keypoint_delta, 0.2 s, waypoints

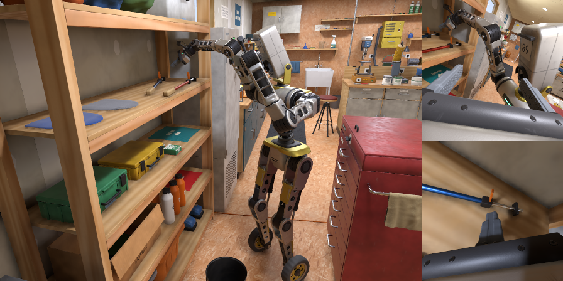R -257 161 1916, -78 61 15, -23 -50 83, 0. L 151 93 1353, 0 7 100, 99 -13 1, 110. Camera 1539, -1 34 94, 100 2 0

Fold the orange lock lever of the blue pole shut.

R450509522501501511493487509 L500500500
